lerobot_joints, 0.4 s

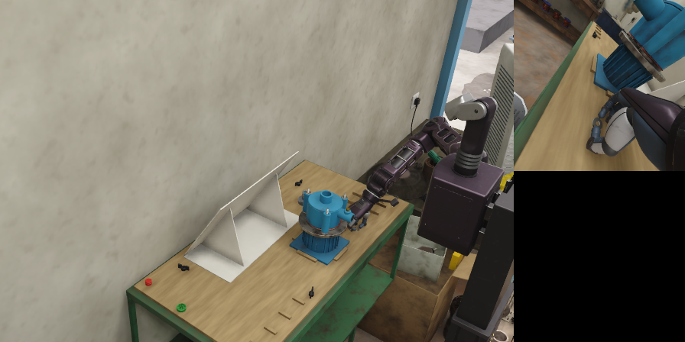R joints 79 56 -120 122 54 -24 11, 366 -96 10, 1 3 -100, 35 94 3, 9, tips 14 23 90, 15 53 92, 6 37 62, -9 34 55, -18 33 50. Torso joints 738. Base. Camera -232 1379 1238, 48 -69 -54, -80 -60 5
{"j1.pos": 79.3, "j2.pos": 56.0, "j3.pos": -119.5, "j4.pos": 121.8, "j5.pos": 54.4, "j6.pos": -23.5, "j7.pos": 10.6, "grip.pos": 12, "thumb_x.pos": 14.3, "thumb_y.pos": 23.1, "thumb_z.pos": 90.1, "index_x.pos": 14.7, "index_y.pos": 53.1, "index_z.pos": 91.6, "middle_x.pos": 5.5, "middle_y.pos": 36.9, "middle_z.pos": 62.1, "ring_x.pos": -8.6, "ring_y.pos": 33.9, "ring_z.pos": 55.2, "little_x.pos": -18.0, "little_y.pos": 33.0, "little_z.pos": 50.0, "t1.pos": 738.2, "forward.pos": 0.0, "left.pos": 0.0, "turn_left.pos": 0.0}

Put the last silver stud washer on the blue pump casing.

{"j1.pos": 79.3, "j2.pos": 56.0, "j3.pos": -119.5, "j4.pos": 121.8, "j5.pos": 54.4, "j6.pos": -23.5, "j7.pos": 10.6, "grip.pos": 7, "thumb_x.pos": 14.3, "thumb_y.pos": 25.6, "thumb_z.pos": 90.1, "index_x.pos": 14.7, "index_y.pos": 48.2, "index_z.pos": 91.5, "middle_x.pos": 5.5, "middle_y.pos": 36.9, "middle_z.pos": 62.2, "ring_x.pos": -8.6, "ring_y.pos": 33.9, "ring_z.pos": 55.2, "little_x.pos": -17.7, "little_y.pos": 33.1, "little_z.pos": 50.1, "t1.pos": 738.2, "forward.pos": 0.0, "left.pos": 0.1, "turn_left.pos": 0.0}
